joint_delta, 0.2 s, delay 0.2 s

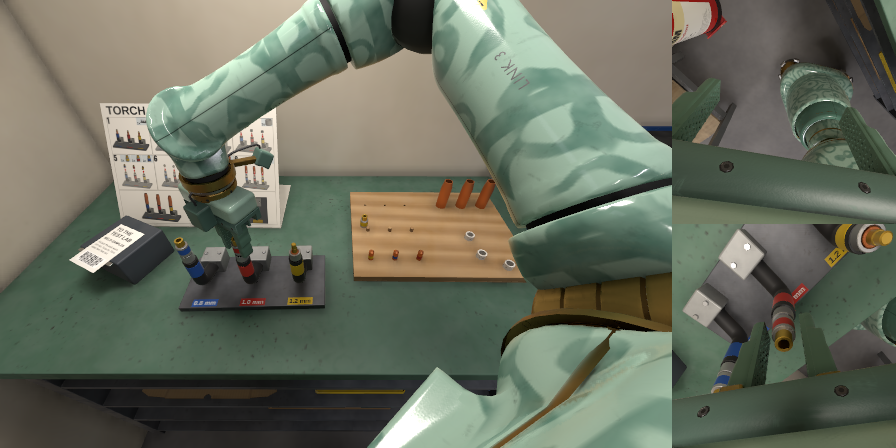R joints 131 22 -129 98 138 -76 154, 503 -125 162, 0 -2 -100, -95 -30 1, 29. L joints 144 65 -109 123 158 -121 98, 383 291 299, 0 0 -100, 0 -100 0, 110. Torso joints 273. Base. Head -40 44. Camera 156 -52 512, 55 -46 -69, -64 -77 0

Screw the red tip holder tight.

R425542606499454395096499 B500500500
